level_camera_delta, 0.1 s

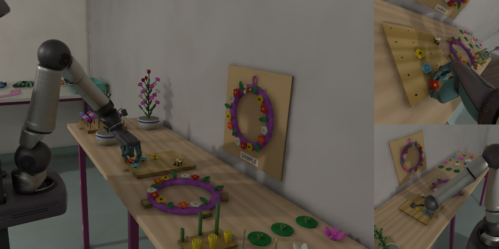R -211 523 1338, 0 100 0, 91 0 -41, 25, tips 15 25 124, 24 65 125, 6 65 125, -10 41 65, -21 39 59. Base. Camera 557, 1 26 96, 100 -3 0

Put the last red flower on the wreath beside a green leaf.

R499496500500500500484t501515497i499493498m500496498r500500497l501500497 B500500500
